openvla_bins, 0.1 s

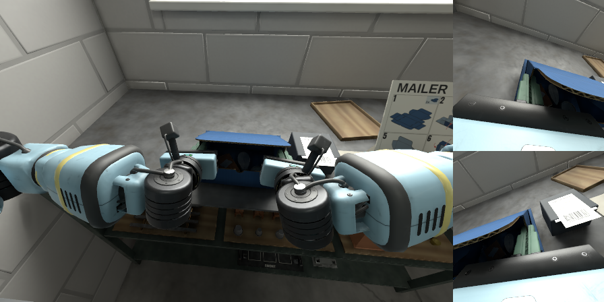R 141 11 442, 14 -37 92, 98 19 -8, 2. L -66 -10 462, 11 -39 92, 99 2 -11, 2. Base. Head 6 44. Camera 429, 0 -72 -70

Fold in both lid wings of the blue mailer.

130 119 125 108 127 122 1 128 118 125 110 126 138 0 128 128 128 128 128
